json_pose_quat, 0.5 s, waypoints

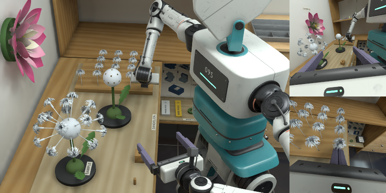R 115 -558 827, -37 -64 -67, -87 50 0, 1. L 361 79 1064, -1 -98 -17, -100 1 0, 128. Base. Camera 781 881 1924, -33 -73 -60, -91 41 1
{"right": {"position": [0.115, -0.558, 0.827], "rotation": [0.352, 0.458, -0.790, 0.203], "gripper": 0.001}, "left": {"position": [0.361, 0.079, 1.064], "rotation": [0.458, 0.538, -0.545, 0.451], "gripper": 0.128}, "base": [0.000, 0.000, 0.000]}

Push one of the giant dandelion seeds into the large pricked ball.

{"right": {"position": [0.125, -0.584, 0.917], "rotation": [0.348, 0.486, -0.761, 0.251], "gripper": 0.000}, "left": {"rotation": [0.459, 0.537, -0.545, 0.452]}}
